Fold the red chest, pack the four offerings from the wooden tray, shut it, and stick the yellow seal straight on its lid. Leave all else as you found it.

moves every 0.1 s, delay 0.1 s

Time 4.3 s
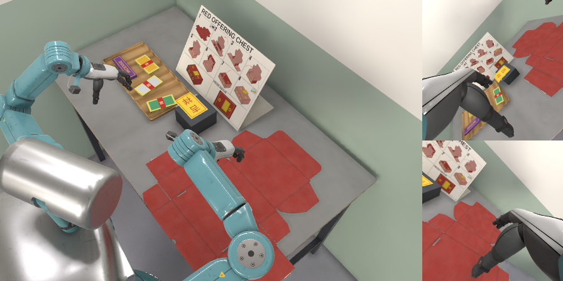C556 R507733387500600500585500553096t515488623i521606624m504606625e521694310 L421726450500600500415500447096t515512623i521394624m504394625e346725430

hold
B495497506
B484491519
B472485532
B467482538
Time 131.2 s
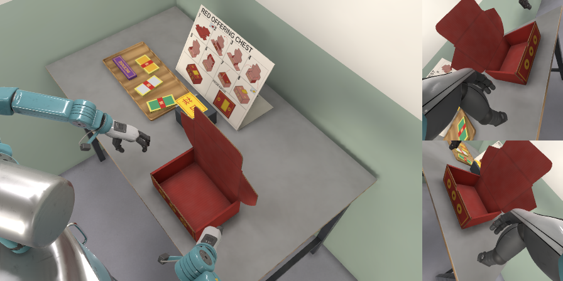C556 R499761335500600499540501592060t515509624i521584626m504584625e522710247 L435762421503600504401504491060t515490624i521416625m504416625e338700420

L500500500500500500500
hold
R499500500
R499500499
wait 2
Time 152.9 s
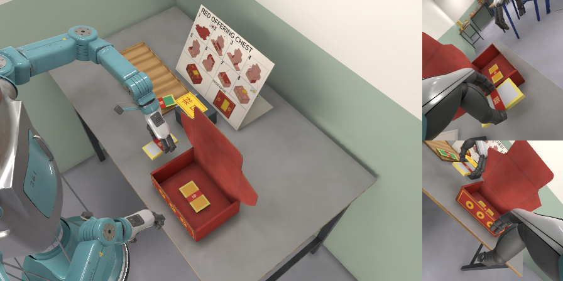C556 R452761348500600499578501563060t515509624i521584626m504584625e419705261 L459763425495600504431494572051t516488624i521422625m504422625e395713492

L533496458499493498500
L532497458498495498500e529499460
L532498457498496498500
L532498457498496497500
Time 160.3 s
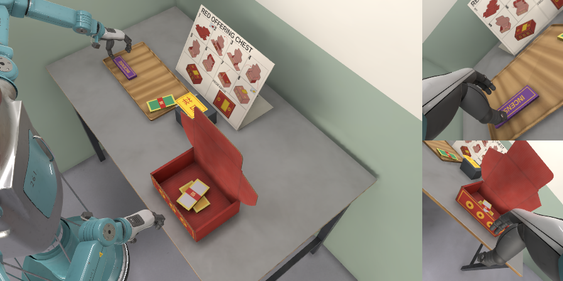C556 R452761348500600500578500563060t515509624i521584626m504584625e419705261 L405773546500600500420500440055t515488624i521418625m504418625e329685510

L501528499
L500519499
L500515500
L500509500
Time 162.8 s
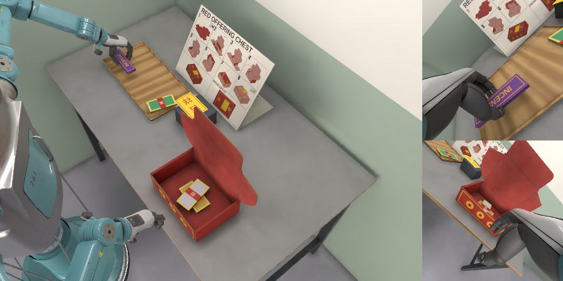C556 R452761348500600500578501563060t515509624i521584626m504584625e419705261 L408774539499600500418499443034t515479624i522430625m504430625e330686510

L520496449499507502500
L520497449499506502500
L520496449498506502500
L520496450498505501500
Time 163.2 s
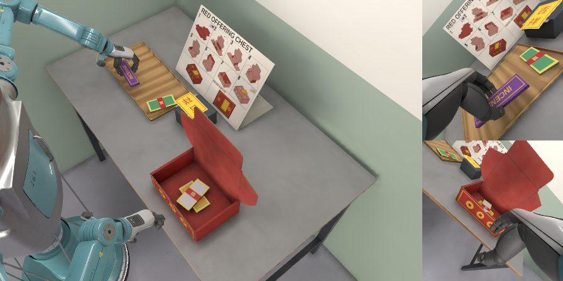C556 R452761348500600500578501563060t515509624i521584626m504584625e419706261 L417772518496600499413496451034t515479624i522430625m504430625e333688511

L520496450499504501500
L520495450499503502500
L520495450499502502500
L520495449498501502500e534521499
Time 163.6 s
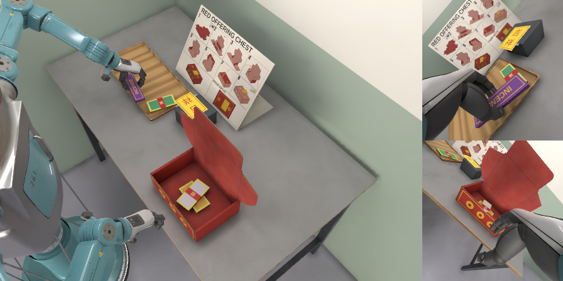C556 R452761348500600500578501563060t515509624i521584626m504584625e419705261 L426770497494600497410493457034t515479624i522430625m504430625e342695512

L520495449498500502500e540521496
L520495450499499502500
L519495450499498502500
L520494450499497502500
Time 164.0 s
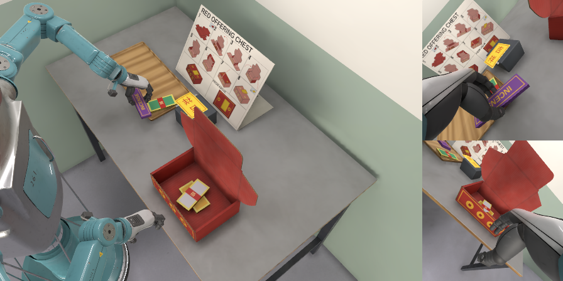C556 R452761348500600499578501563060t515509624i521584626m504584625e420706261 L434768476491599495410490457034t515479624i522430625m504430625e358704511

L520494450499496502500
L520495450499495502500
L520494450499495501500e550515469
L522495451500495501500e549511465
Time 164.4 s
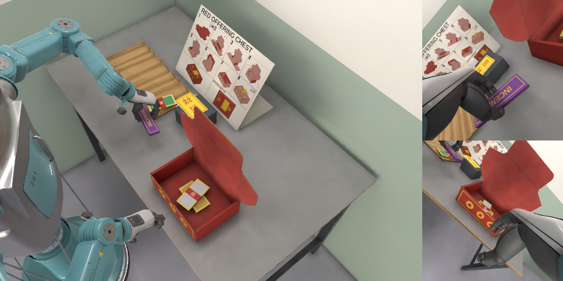C556 R452761348500600499578501563060t515509624i521584626m504584625e420706261 L443765455489599493413487452034t515479624i522430625m504430625e379714502

L523495451500495500500e546509461
L525496452500495500500
L527496453500495499500
L529497455501495498500
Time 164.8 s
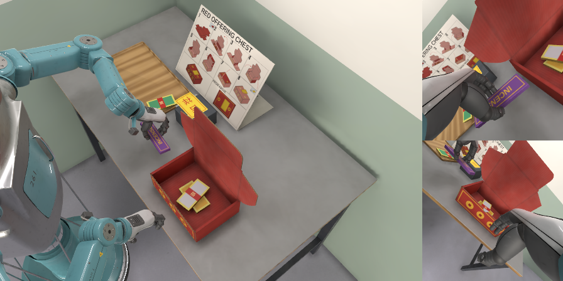C556 R452761348500600500578501563060t515509624i521584626m504584625e419705261 L453763434488599492417486445034t515479624i522430625m504430625e399718486

L532497456502495497500
L533498457503496496500e529495450
L534499458503497496500e524492450
L533499457502498495500e520492449
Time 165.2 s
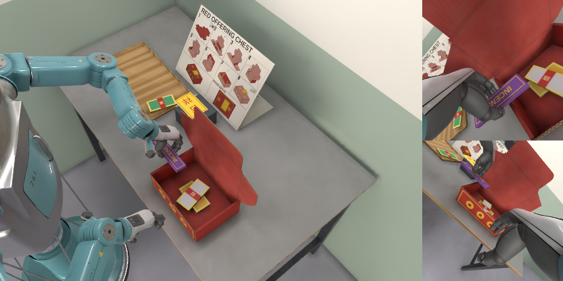C556 R452761348500600499578501563060t515509624i521584626m504584625e419705261 L467762416492600494421490439034t515479624i522430625m504430625e413719466

L532498456502500495500
L530498455503502495500
L527498457503504496500e509482450
L517499473501503497500e506484469
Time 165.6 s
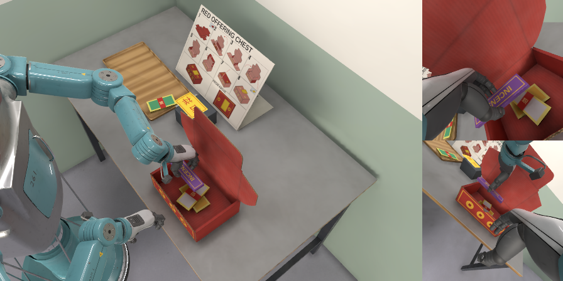C556 R452761348500600499578501563060t515509624i521584626m504584625e419705261 L481762398497600499421497438034t515479624i522430625m504430625e420715444

L507498491
hold
hold
hold
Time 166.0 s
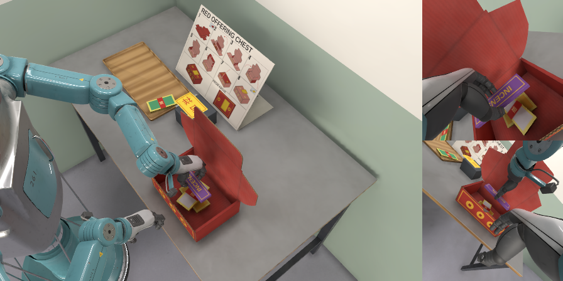C556 R452761348500600500577501563060t515509624i521584626m504584625e419705261 L485761391500600500420500440034t515479624i522430625m504430625e422711436

L500518500
L500535500
L500541500
L500536499
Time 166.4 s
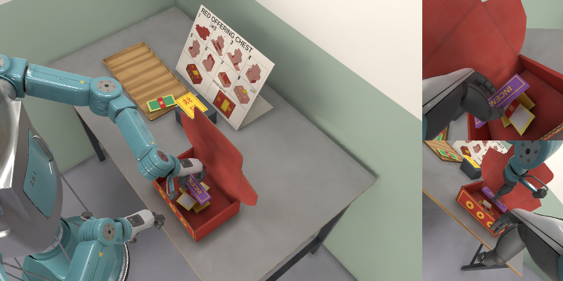C556 R452761348500600500578501563060t515509624i521584626m504584625e419705261 L485768391500600500420500440034t515479624i522430625m504430625e421714435

L500528499
L500519500
L500512501
L500509500t501486497i499508498m500505499
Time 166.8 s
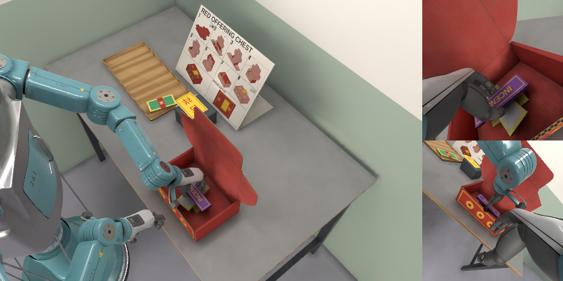C556 R452761348500600500578501563060t515509624i521584626m504584625e419705261 L486780391500600500420500440034t515479624i522430625m504430625e419720432

L500505500t500495500i500503500m500502500
L500502500t500501500i500499500m500499500
Lt500501500i500499500m500499500
Lt500501500i500498500m500498500
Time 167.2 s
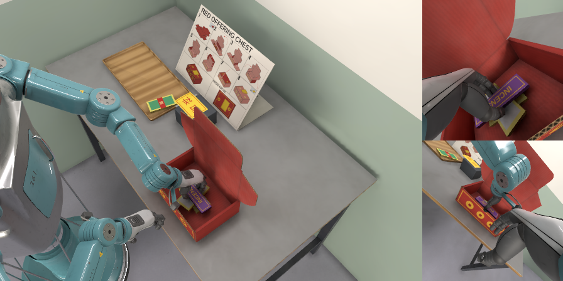C556 R452761348500600500578501563060t515509624i521584626m504584625e419705261 L486783391500600500420500440037t515480624i522429625m504429626e418721431

Lt500502500i500498500m500498500
Lt500505500i500494500m500493500
Lt500505500i500494500
Lt500503500i500495500
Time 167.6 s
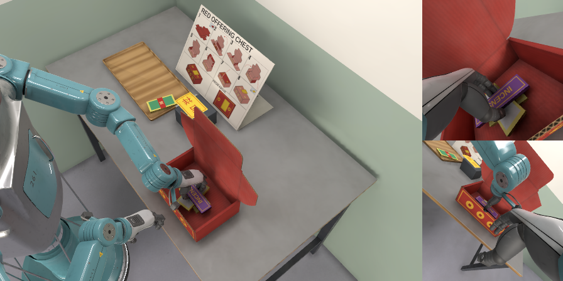C556 R452761348500600500578501563060t515509624i521584626m504584625e419705261 L485783391500600500420500440043t515483624i522426625m504425626e418721431

hold
hold
hold
L500477500e507487505
L499454501i500499500m500499500
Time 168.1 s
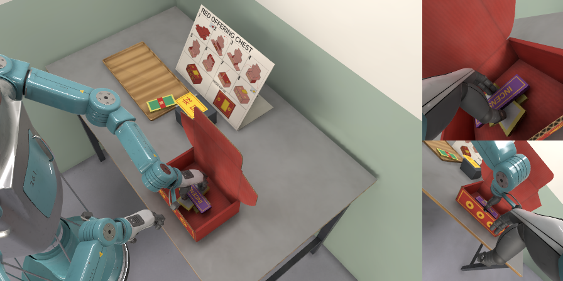C556 R452761348500600500577501563060t515509624i521584626m504584625e419705261 L486783391500600500420500440050t515486624i522421625m504421626e418721432

L495445506500503501500
L489449512499507503500t500502500i500498500m500498500e509471534
L481455521499512504500e505470547
L475460529498515505500t500502500i500498500m500498500e498477555
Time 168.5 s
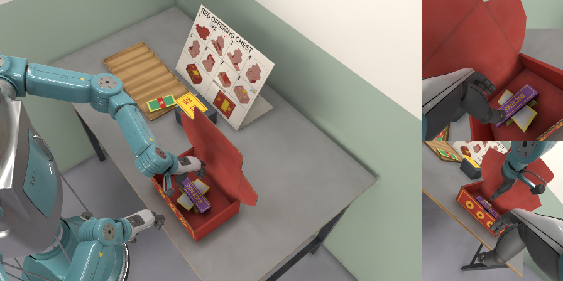C556 R452761348500600500577501563060t515509624i521584626m504584625e419705261 L483763393499600499417499444052t515486624i522420625m504420626e422711441

L472464534498517506500e491483557
L473466536498518507500t500502500i500498500m500498500e487484554
L475468538498518508500e483484551
L477470541498518508500t500502500i499498500m500498500
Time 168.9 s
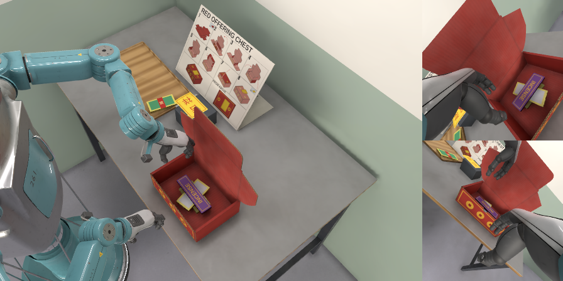C556 R452761348500600500577500563060t515509624i521584626m504584625e419705261 L472747406492600497407491465056t515488624i522418625m504418626e418703464

L478472543499518508500t500502500
L479474545499518508500t500502500i500498500m500498500
L481478546499518507500t500502500i500498500m500498500
L482482549500518506500t500502500i500498500m500498500
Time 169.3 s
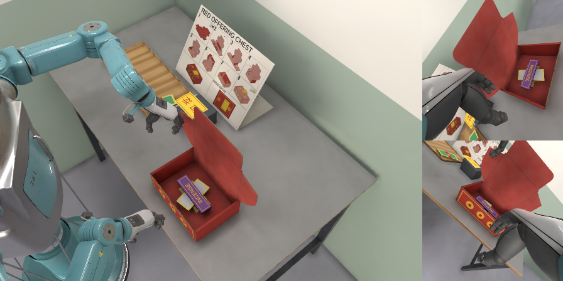C556 R452761348500600500577500563060t515509624i521584626m504584625e419705261 L462735424481598499402481491060t515490624i521416625m504416625e408697483

L483489551500519504500t500502500i500498500m500498500
L484495552499519502500t500502500i500498500m500498500e461497533
L486503552499519500500e459500530
L488509552499519499500t500502500i500498500m500498500e460503525
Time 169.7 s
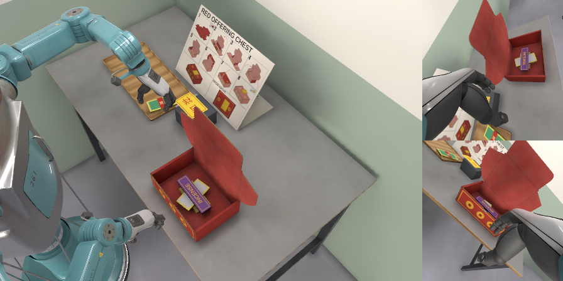C556 R452761348500600500577500563060t515509624i521584626m504584625e419705261 L454730445476597504405475517064t515493624i521414625m504413625e393696498

L490516551498519498500e460507521
L492520550498519496500t500502500e462506517
L493523547498519495500i500499500
L495525544498519495500m500499500
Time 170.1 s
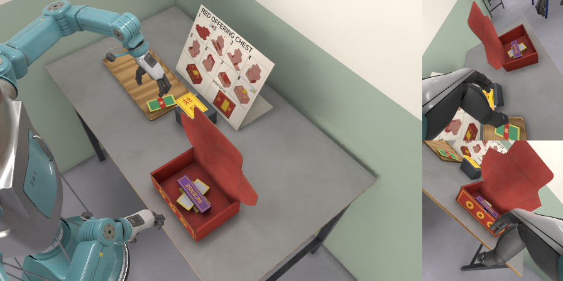C556 R452761348500600500577500563060t515509624i521584626m504584625e419705261 L449736466481598507412480543068t515494624i521412625m504412625e375698507

L497527539497519495500
L498529534497519496500
L500531528497519496500
L502533524497519496500
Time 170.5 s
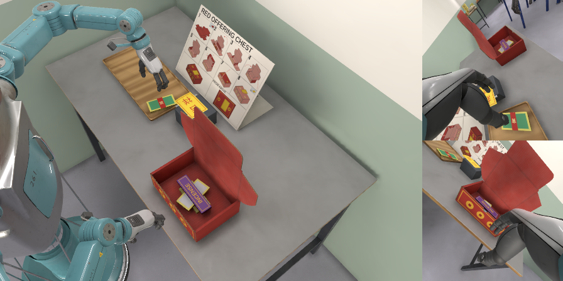C556 R452761348500600500577500563060t515509624i521584626m504584625e419705261 L447747483490599507426488566069t515495624i521412625m504411625e367701510

L503535520496519496500
L504536517496520496500
L505537515496520497500
L505535514497518497500
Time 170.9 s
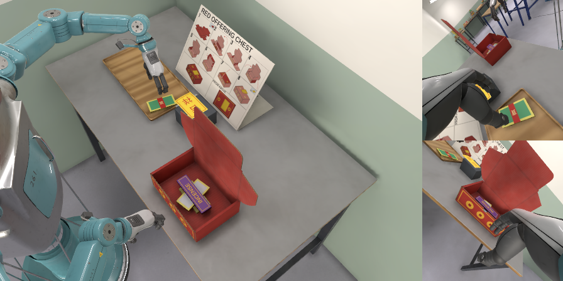C556 R452761348500600500578501563060t515509624i521584626m504584625e419705261 L449761492497600503447496585069t515495624i521411625m504411625e370707508

L503522509498511498500
L501508503500504499500
hold
hold
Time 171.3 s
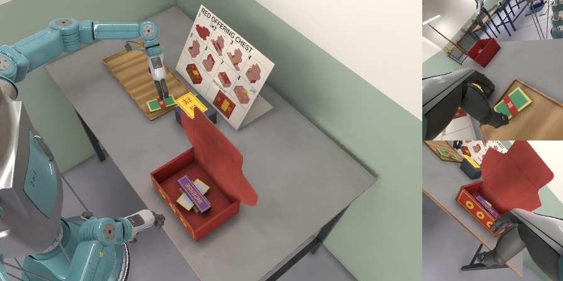C556 R452761348500600500577501563060t515509624i521584626m504584625e419705261 L450771496500600499462501592069t515495624i521411625m504411625e377712504

hold
L499516501
L498532501e504510495
L498536500e505511494
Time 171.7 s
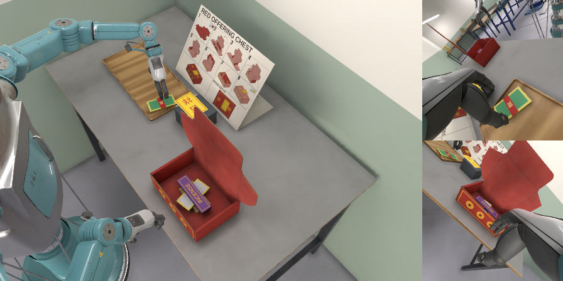C556 R452761348500600500577500563060t515509624i521584626m504584625e419705261 L450773496500600500462500592069t515495624i521411625m504411625e377713504

L500528499
L500520498
L500513499
L499507503
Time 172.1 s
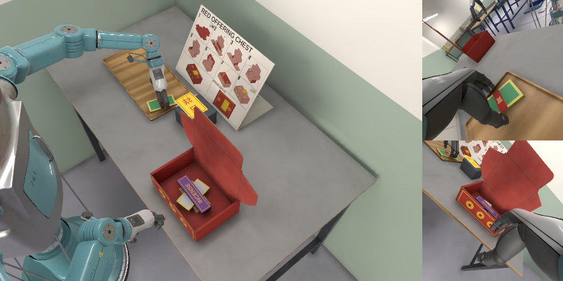C556 R452761348500600500578501563060t515509624i521584626m504584625e419705261 L449786495500600500462500592069t515495624i521411625m504411625e379717501

L497502508
L495500512
L495500511
L498501505
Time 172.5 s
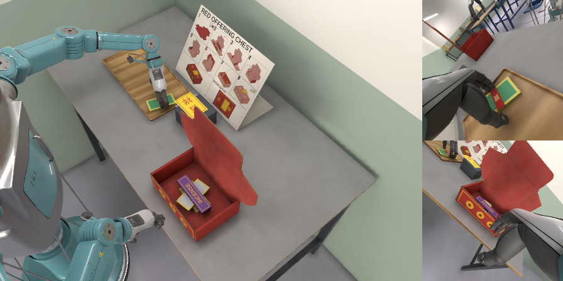C556 R452761348500600500577501563060t515509624i521584626m504584625e419705261 L448787498500600500462500592069t515495624i521411625m504411625e379718501

L501502498
L502504497
L501505498
hold
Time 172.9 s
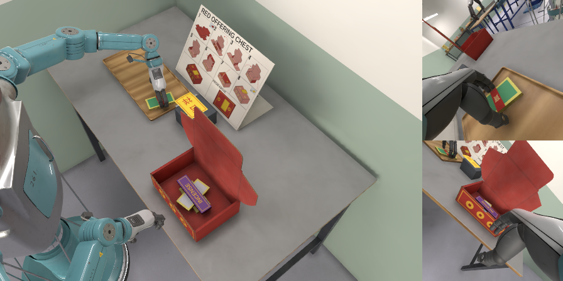C556 R452761348500600500578501563060t515509624i521584626m504584625e419705261 L448788499500600500462500592069t515495624i521411625m504411625e379718500

L500501500
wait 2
Lt500498500i500503500m500503500
Lt500492500i500509500m500508500
Lt500489500i500512500m500512500
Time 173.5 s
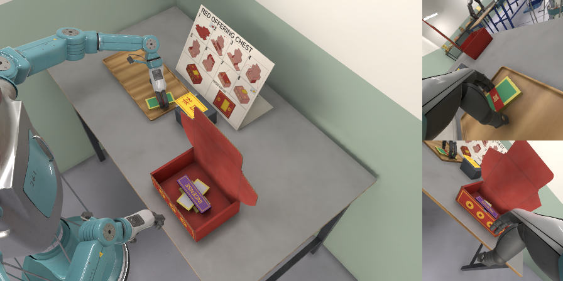C556 R452761348500600500578501563060t515509624i521584626m504584625e419705261 L448789499500600500462500592068t515495624i521412625m504411625e380719500

Lt500494500i500502500m500507500
Lt500496500i500503500m500501500
Lt501489499i500506499m500501499
Lt501482498i500512499m500504499
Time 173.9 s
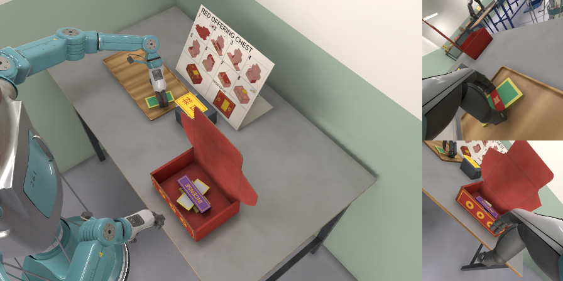C556 R452761348500600500578501563060t515509624i521584626m504584625e419705261 L448789499500600500462500592054t515488625i521419625m504419626e380719500

Lm500506499
Lt501481497i499513498m500508498
Li499514498
Lm500508499
hold
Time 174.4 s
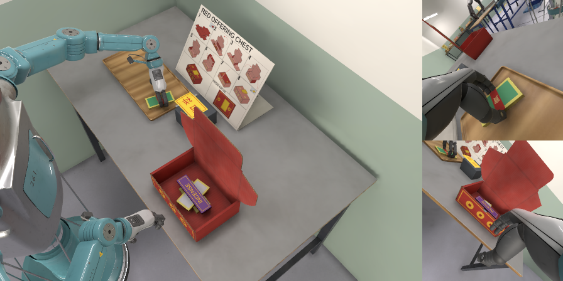C556 R452761348500600500577501563060t515509624i521584626m504584625e419705261 L448789499500600500462500592051t515486624i521421625m504420625e380719500

hold
L500491500
L499481499
L494469498499502500500
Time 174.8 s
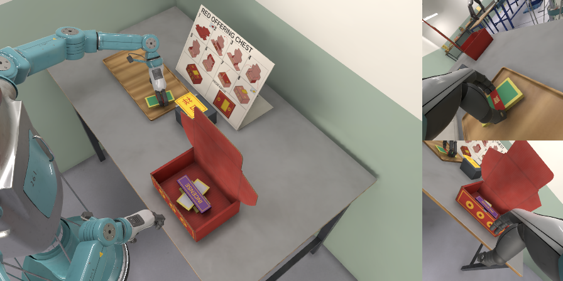C556 R452761348500600500577501563060t515509624i521584626m504584625e419705261 L448787499500600500462500592051t515486624i521421625m504420625e379718500

L489465493498504500500
L484475479498504499500
L482490463498503499500
L485495453497500499500e479493509
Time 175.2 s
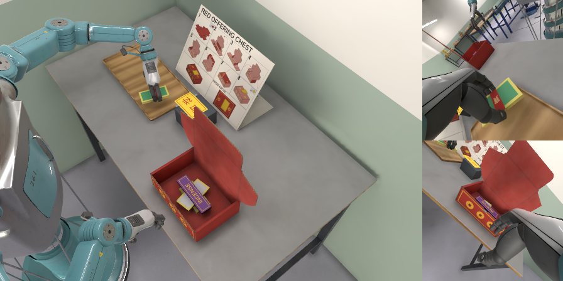C556 R452761348500600500577501563060t515509624i521584626m504584625e419705261 L443775492501600498466502594051t515486624i521421625m504420625e372713505

L491492450497497499500
L496490448498496500500
L499490448498495500500
L504490448498494500500
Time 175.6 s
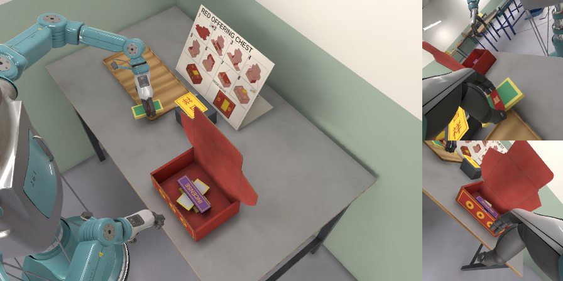C556 R452761348500600500578501563060t515509624i521584626m504584625e419706261 L440772471502600496462504593051t515486624i521421625m504420625e365711508

L508490449498493499500
L513490450498493499500
L516490451499493500500e525504490
L520490452499493500500
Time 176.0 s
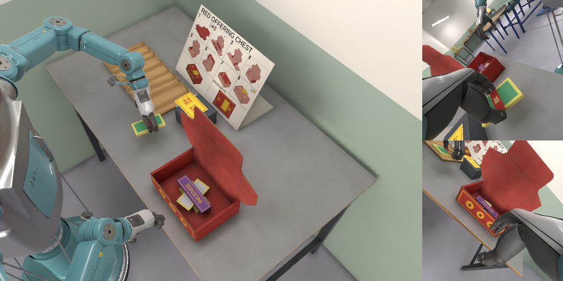C556 R452761348500600500578501563060t515509624i521584626m504584625e419705261 L445768450503600494454507588051t515486624i521421625m504420625e370713506

L522490453499492499500
L523491454499491499500
L525492455499491500500
L527493455500491500500
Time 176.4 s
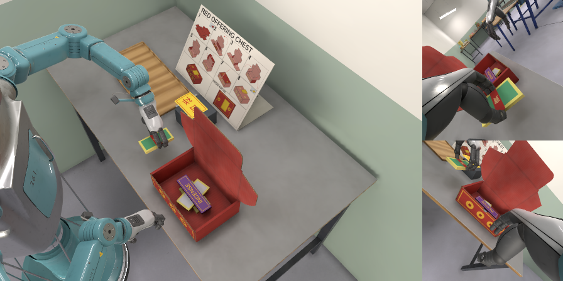C556 R452761348500600499578501563060t515509624i521584626m504584625e419705261 L455764430504600494444507582051t515486624i521421625m504420625e383715500

L529494455500491500500
L530495457501491501500
L531496458501491501500e536499462
L533498459502491501500
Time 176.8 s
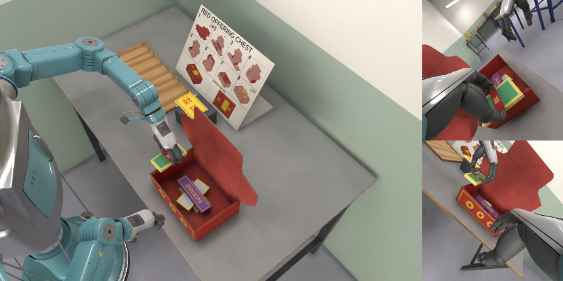C556 R452761348500600499578501563060t515509624i521584626m504584625e419705261 L467762412503600495433506574051t515486624i521421625m504420625e399718487

L534499459502490502500
L535500460503490502500
L533500463503491502500
L521499477502494501500
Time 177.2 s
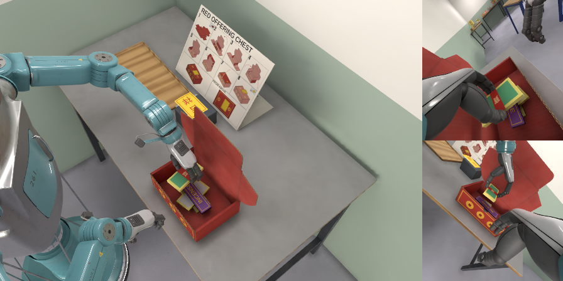C556 R452761348500600499578501563060t515509624i521584626m504584625e419705261 L482761395500600499424501565051t515486624i521421625m504420625e413717467

hold
L501500501t500481497i500512499
hold
hold
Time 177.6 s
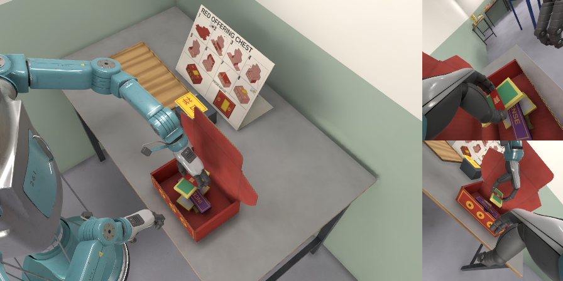C556 R452761348500600500577501563060t515509624i521584626m504584625e419705261 L485761391500600500421500562051t515486624i521421625m504420625e417715459

hold
L500520501
L500539501
L500542500
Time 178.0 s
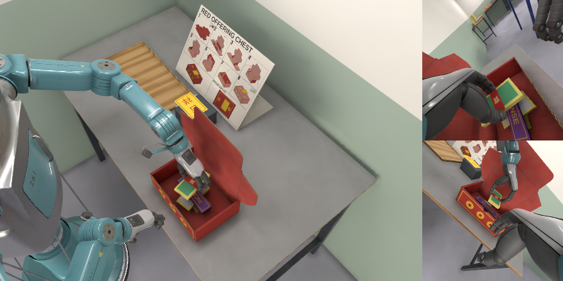C556 R452761348500600500577501563060t515509624i521584626m504584625e419705261 L485767391500600500421500562051t514486624i521421626m504420626e417717458

L500531499
L500521500
L500514500t501486498i500510499m501505499e499503499
L500507500t500495500i500503500m500502500
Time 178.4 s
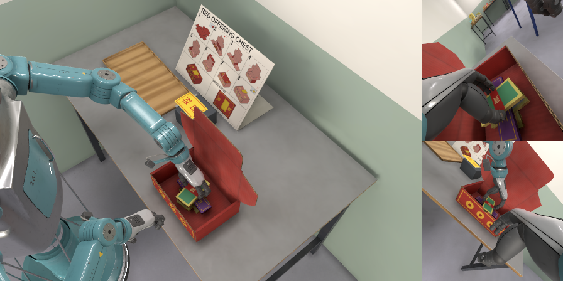C556 R452761348500600500578501563060t515509624i521584626m504584625e419705261 L486779391500600500421500562051t514486624i521421626m504420626e414723456

L500502500t500501500i500499500m500499500
Lt500501500i500498500
Lt500501500i500498500m500498500
Lt500502500i500498500m500497500
Lt500505500i500495500m500494500
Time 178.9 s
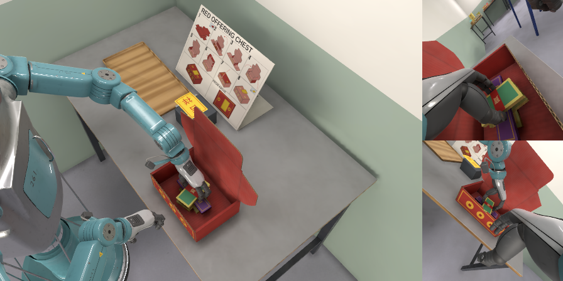C556 R452761348500600500577501563060t515509624i521584626m504584625e419705261 L485780391500600500421500562055t514489624i521419626m504418626e415723456

Lt501506500i500493500m500493500
hold
hold
hold
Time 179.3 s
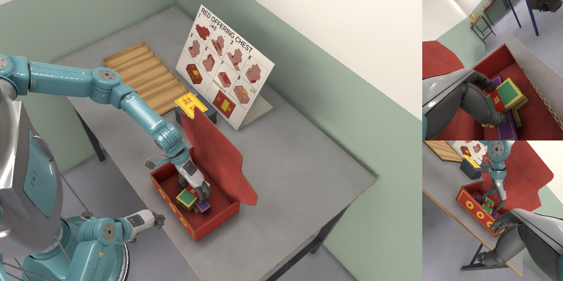C556 R452761348500600500578501563060t515509624i521584626m504584625e419705261 L485780391500600500421500562067t515494625i521412626m504412626e415723456

hold
L500484500
L500469500
L500461500
L500464500
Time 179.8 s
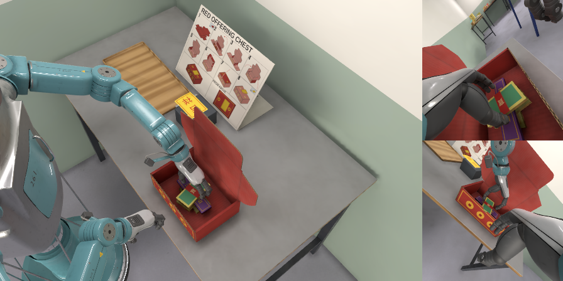C556 R452761348500600500577501563060t515509624i521584626m504584625e419705261 L486774391500600500421500562069t515495625i521412626m504411626e415721457

L500477500
hold
L500500500
hold
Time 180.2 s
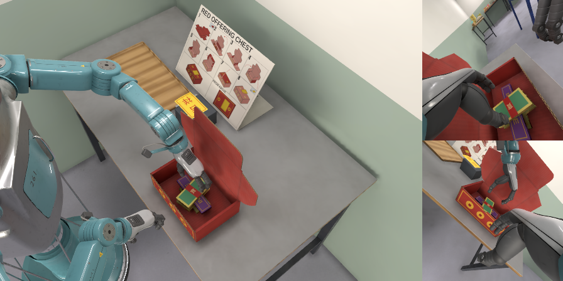C556 R452761348500600500578501563060t515509624i521584626m504584625e419705261 L485764391500600500421500562069t515495625i521412626m504411626e417717459

hold
B500497502
B500488510
B501477520
B502465530
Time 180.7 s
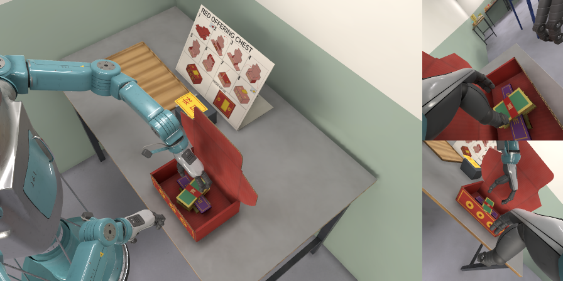C556 R453761348500600499577501564060t515509624i521584626m504584625e421705260 L486764391500600500421500561069t515495625i521412626m504411626e416717457

B503455539
B503447546
B504441551
B505437554
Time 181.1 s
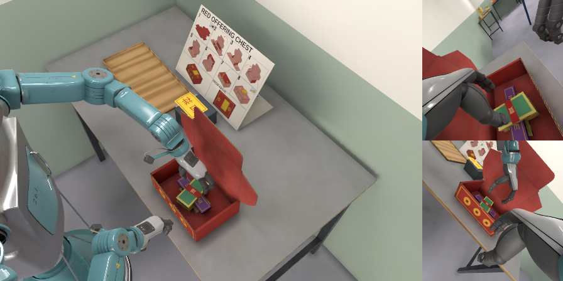C556 R460761342500600499569501572060t515509624i521584626m504584625e439705251 L488764389500600500414500551069t515495625i521412626m504411626e411717447

B505436556
B504437555
B504441552
B504446547
